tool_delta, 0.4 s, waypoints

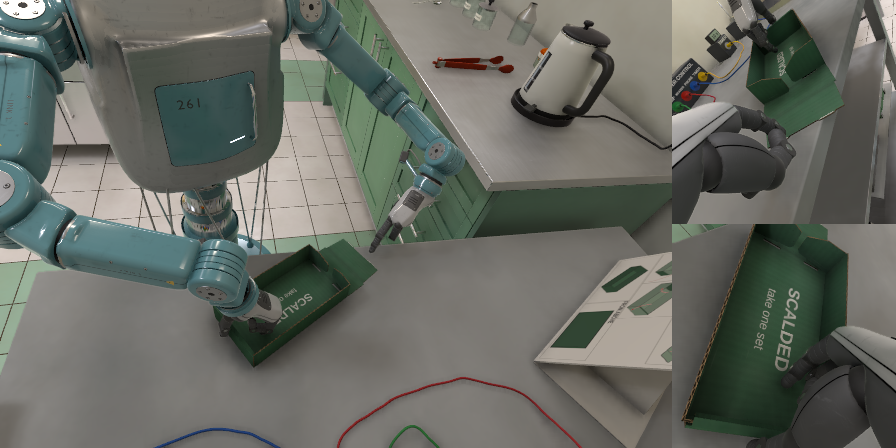R -75 666 319, -33 94 -11, 89 35 28, 38, tips 16 11 124, 15 84 125, 6 44 74. L 221 672 581, -10 99 -3, 54 8 84, 0, tips 33 -78 95, 28 -110 121, 5 -40 64. Base. Camera 695, 10 74 67, 99 -14 0

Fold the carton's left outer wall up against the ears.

R501502512503500500511t500500500i499521497m500500500 L521500525504500493500t499500500i500500500m500500500 B500500500
